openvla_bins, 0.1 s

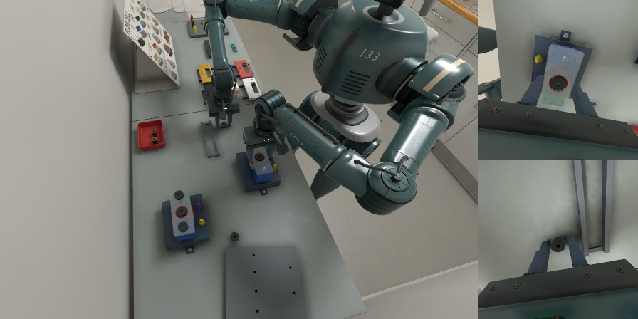R -61 -137 931, -4 56 83, -97 18 -17, 34. L 65 -13 748, -5 57 82, -97 17 -17, 52. Base. Camera 711, 4 -56 -83

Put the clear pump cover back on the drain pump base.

128 128 128 128 128 128 79 128 128 128 128 128 128 99 128 128 128
